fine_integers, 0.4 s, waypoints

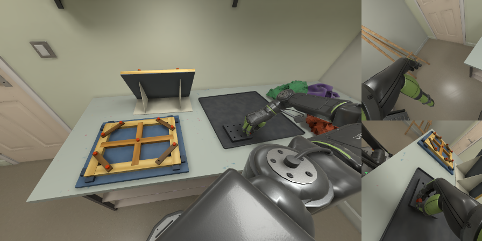R 176 -599 46, -1 0 -100, 50 86 -1, 8, tips 16 36 124, 24 58 125, 7 59 125, -10 41 63, -21 39 57. L 296 447 422, 0 0 -100, -82 -57 0, 96, tips 15 12 123, 21 -106 124, 4 -106 125, -13 -107 122, -28 -104 102. Base. Head -38 45. Camera 82 -52 550, 55 -44 -71, -62 -78 0
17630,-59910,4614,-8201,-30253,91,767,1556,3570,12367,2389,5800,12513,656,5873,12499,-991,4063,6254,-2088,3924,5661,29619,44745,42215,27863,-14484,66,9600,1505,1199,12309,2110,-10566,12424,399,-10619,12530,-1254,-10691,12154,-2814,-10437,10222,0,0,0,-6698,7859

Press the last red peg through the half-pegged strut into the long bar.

19079,-55732,9078,-7504,-30457,86,0,1678,4712,11954,2244,5051,12294,618,5233,12231,-998,4065,5988,-2069,3927,5366,29599,44770,42213,27854,-14477,60,9600,1501,1195,12309,2111,-10564,12424,399,-10617,12530,-1256,-10692,12153,-2816,-10436,10222,-6,-11,1,-6694,7859
